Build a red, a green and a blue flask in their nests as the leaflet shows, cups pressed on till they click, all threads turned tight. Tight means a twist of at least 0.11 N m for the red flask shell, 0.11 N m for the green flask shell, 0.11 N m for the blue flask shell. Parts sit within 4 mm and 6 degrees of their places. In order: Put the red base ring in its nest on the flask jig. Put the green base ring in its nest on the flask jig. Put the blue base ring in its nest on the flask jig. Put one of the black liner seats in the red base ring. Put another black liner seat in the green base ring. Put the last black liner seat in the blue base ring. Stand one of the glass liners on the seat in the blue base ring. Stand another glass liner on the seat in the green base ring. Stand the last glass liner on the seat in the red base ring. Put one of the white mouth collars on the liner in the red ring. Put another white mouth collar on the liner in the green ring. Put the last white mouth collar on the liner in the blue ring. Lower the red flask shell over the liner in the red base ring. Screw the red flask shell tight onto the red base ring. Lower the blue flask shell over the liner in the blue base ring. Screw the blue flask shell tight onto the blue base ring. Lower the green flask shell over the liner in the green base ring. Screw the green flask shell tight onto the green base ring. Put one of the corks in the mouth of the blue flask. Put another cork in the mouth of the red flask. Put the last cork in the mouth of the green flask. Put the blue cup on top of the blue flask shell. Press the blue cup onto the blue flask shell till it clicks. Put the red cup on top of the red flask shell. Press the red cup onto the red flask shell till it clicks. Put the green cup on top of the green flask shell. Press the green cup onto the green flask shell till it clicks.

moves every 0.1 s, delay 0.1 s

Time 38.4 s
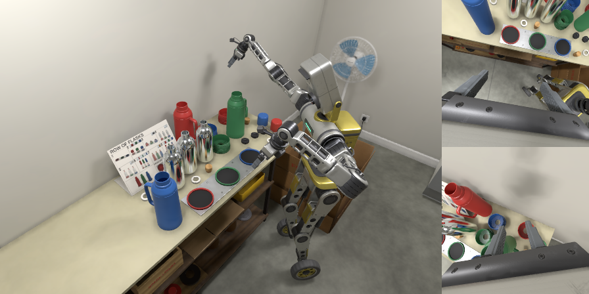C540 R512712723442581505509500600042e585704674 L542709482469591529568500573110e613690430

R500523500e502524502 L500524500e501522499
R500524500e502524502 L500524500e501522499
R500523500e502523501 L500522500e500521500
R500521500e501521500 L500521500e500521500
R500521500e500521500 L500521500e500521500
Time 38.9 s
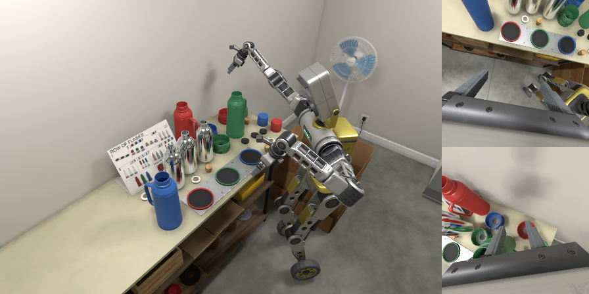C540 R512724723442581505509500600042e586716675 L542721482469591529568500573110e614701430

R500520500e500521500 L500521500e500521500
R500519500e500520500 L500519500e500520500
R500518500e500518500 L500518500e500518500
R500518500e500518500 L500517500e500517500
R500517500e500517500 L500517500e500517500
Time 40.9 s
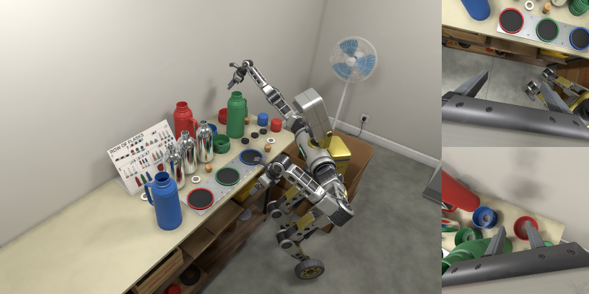C540 R513755725444582508513500599042e585745674 L542749482469591529568500573110e613731430

R500544527499511498500
R500549528500511500500
R502550527501511502500
R503550524502510504500
R502550521502510506500
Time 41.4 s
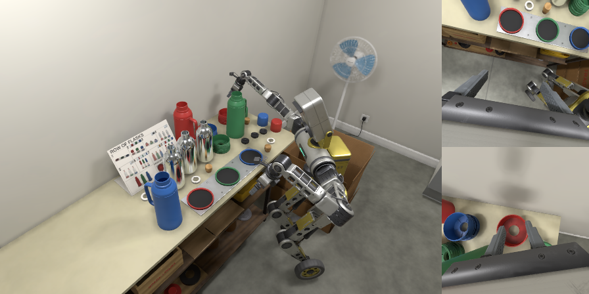C540 R514780739447583518533500594042e588753676 L542749482469591529568500573110e613731430

R501548516503509506500
R501544510503508506500
R500534505501505504500
R500523501500502502500
R499512499
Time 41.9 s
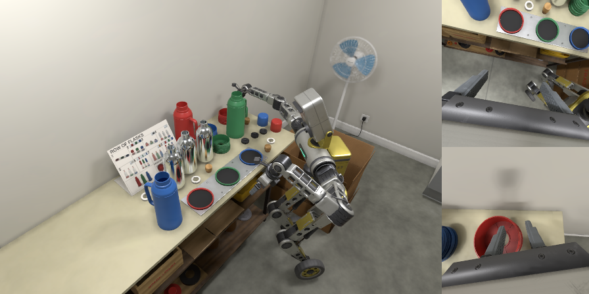C540 R514802746443577529545500589042e598760680 L542749482469591529568500573110e613731430

hold
hold
hold
R500508500
R501517500
R501524500
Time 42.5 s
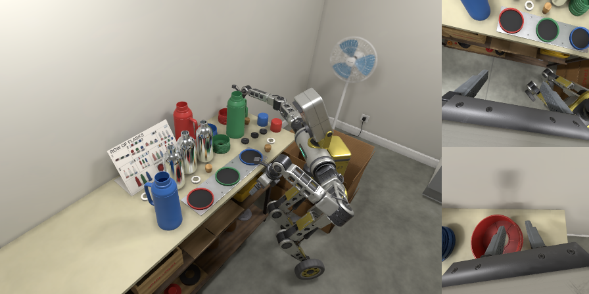C540 R514805746443577529545500589042e598761680 L542749482469591529568500573110e613731430

R500525500
R499521499
R500514500
R501507500
hold
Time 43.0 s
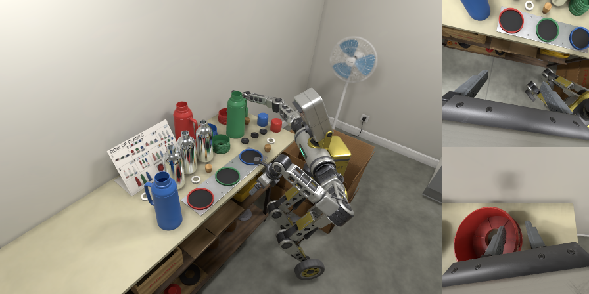C540 R514817745443577529545500589042e597764679 L542749482469591529568500573110e613731430

hold
R500500501501500500460
R500500500500500500460
R500500500500500500467
hold
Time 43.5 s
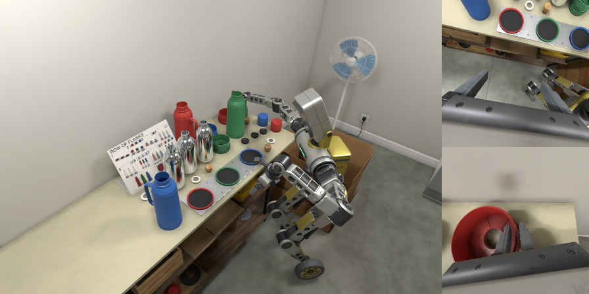C540 R514817745443577529545500589006e597764679 L542749482469591529568500573110e613731430

hold
hold
R500488500
R500474500
R500460499500498500500
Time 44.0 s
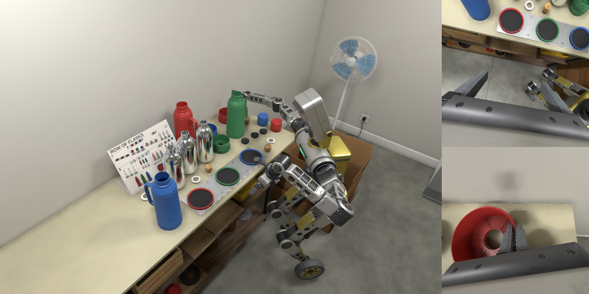C540 R514814745443577529545500589005e597763679 L542749482469591529568500573110e613731430

R498452498500496500500
R494448496500495500500
R491448493499494500500
R487449490500494501500
R483450487500495501500
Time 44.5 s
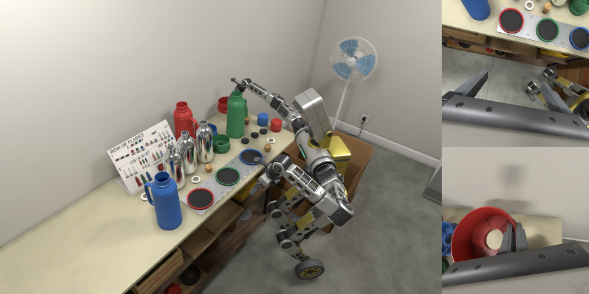C540 R512788743440577524537500593005e595759679 L542749482469591529568500573110e613731430

R479453482500495500500
R475455476500494500500
R473459472501494500500
R473464467501495500500
R473469463500495500500
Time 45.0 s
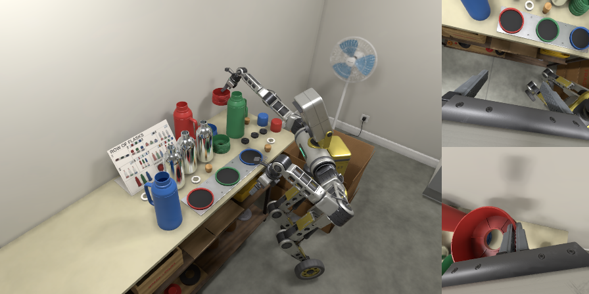C540 R499763731438576518527499596005e579747671 L542749482469591529568500573110e613731430

R474473459500495500500
R476476454500495501500
R480480452500494500500
R484483450499494500500
R487484448499495500500
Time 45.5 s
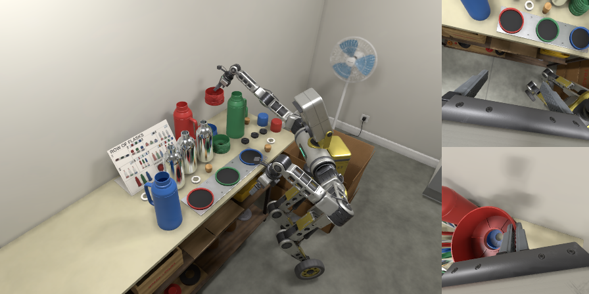C540 R488751710437576513519499598005e574745667 L542749482469591529568500573110e613731430

R492485447499495500500
R495485446500495500500
R498487446500495500500
R499488446499495500500
R501490446499495500500
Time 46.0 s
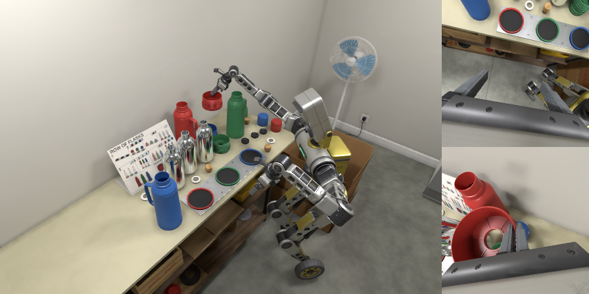C540 R483742679436576507509499600005e572748667 L542749482469591529568500573110e613731430

R502491444500495500500e495498496
R503492444500495500500
R504493445499495500500
R504495445499495500500
R505497445500495500500
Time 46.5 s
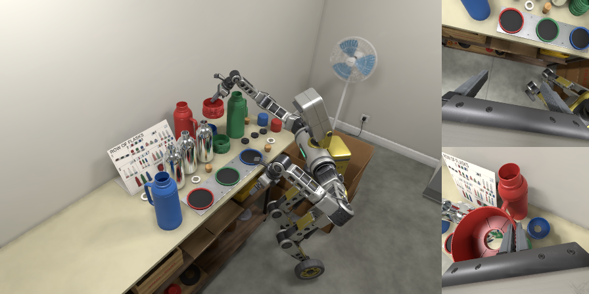C540 R484738649435576501500499600005e569748664 L542749482469591529568500573110e613730430

R505498444500495500500
R504500444500496500500
R504502445500496500500
R504505445500496500500
R503508445499496500500
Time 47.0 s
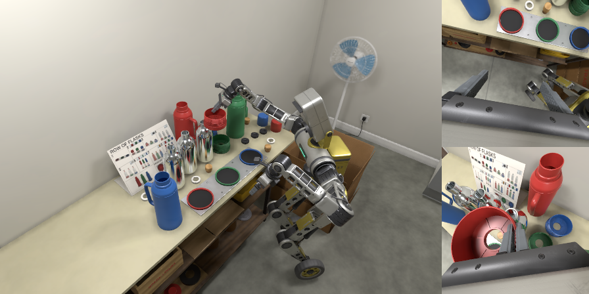C540 R486738619435576496493498600005e562747656 L542749482469591529568500573110e613730430

R501510445500496500500
R499514446500496500500
R498517448500496500500
R495522450500496500500
R493525452500496500500
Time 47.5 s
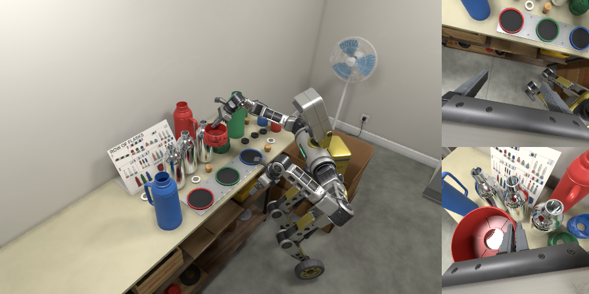C540 R486746589435576492485498599005e553748644 L542749482469591529568500573110e613730430

R491529454499496500500
R489531457499496500500
R486535460500496500500
R485537462500497500500
R484539464500497500500
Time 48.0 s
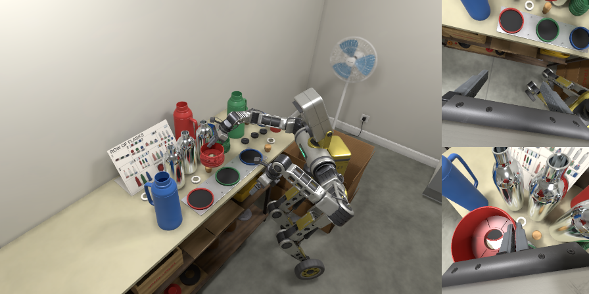C540 R480763566437576487478498598005e546753630 L542749482469591529568500573110e613730430

R483540467500496500500
R481542470500496501500
R480543472500497501500
R480544474500497500500
R480544476499497500500
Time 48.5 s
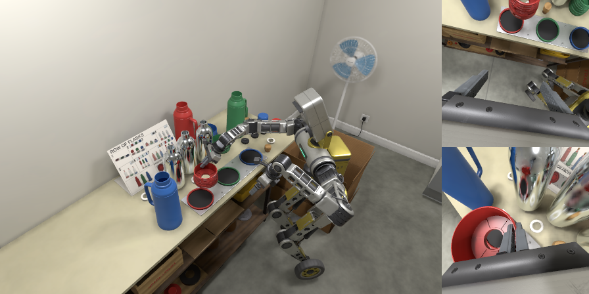C540 R470785549438576484473498596005e543762616 L542749482469591529568500573110e613730430

R481542481499497501500
R484539485500497501500
R490530492
R496521498
R499510501
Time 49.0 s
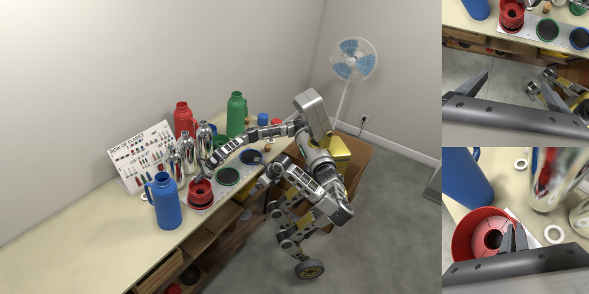C540 R462805540438576481469498595005e544770604 L542749482469591529568500573110e613730430

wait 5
R500499501
hold
hold
hold
R499506500
R499512501
